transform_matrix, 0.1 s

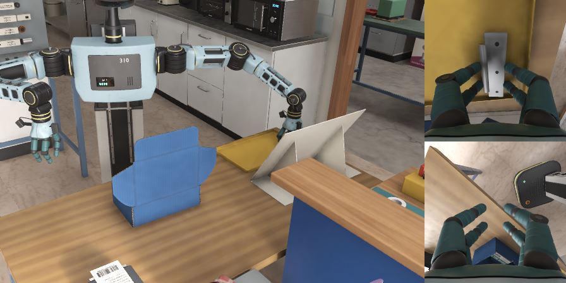R 420 -237 160, 0 0 -100, -94 34 0, 28, tips 19 -22 131, 19 22 131, -19 22 131, -19 -22 131. L 191 728 19, 0 -1 -100, -30 95 -1, 35, tips 19 22 129, 19 -29 130, -19 -29 130, -19 23 129. Base. Camera 1788 33 890, -87 19 -45, 19 98 3
right matrix: -0.341 -0.940 -0.004 0.420 -0.940 0.341 0.005 -0.237 -0.003 0.005 -1.000 0.160; gripper: 0.028; thumb: 0.019 -0.022 0.131; index: 0.019 0.022 0.131; middle: -0.019 0.022 0.131; ring: -0.019 -0.022 0.131
left matrix: -0.953 -0.304 0.001 0.191 -0.304 0.953 -0.006 0.728 0.000 -0.006 -1.000 0.019; gripper: 0.035; thumb: 0.019 0.022 0.129; index: 0.019 -0.029 0.130; middle: -0.019 -0.029 0.130; ring: -0.019 0.023 0.129
base: 0.000 0.000 0.000

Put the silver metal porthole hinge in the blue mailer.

right matrix: -0.341 -0.940 -0.003 0.420 -0.940 0.341 0.004 -0.234 -0.002 0.004 -1.000 0.160; middle: -0.019 0.022 0.132
left matrix: -0.958 -0.287 0.000 0.193 -0.287 0.958 -0.008 0.724 0.002 -0.008 -1.000 0.078; gripper: 0.020; thumb: 0.019 0.004 0.123; index: 0.019 0.002 0.119; middle: -0.019 0.000 0.120; ring: -0.019 -0.004 0.118
